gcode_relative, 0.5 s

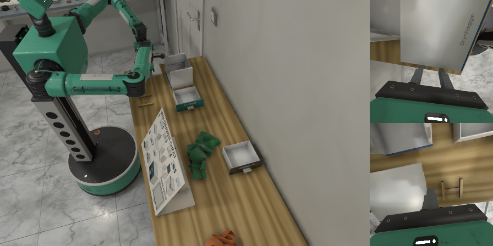R 484 143 131, -1 2 -100, 26 -97 -2, 0. L 430 334 131, 0 -2 -100, -96 -27 0, 40. Base. Camera 718 -1082 1148, -2 63 -78, 100 -2 -4

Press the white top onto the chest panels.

T1 G91 G1 X46.1 Y3.5 Z51.2 A0.0 B0.0 C0.0 S0.5
T2 G91 G1 X45.4 Y3.7 Z52.2
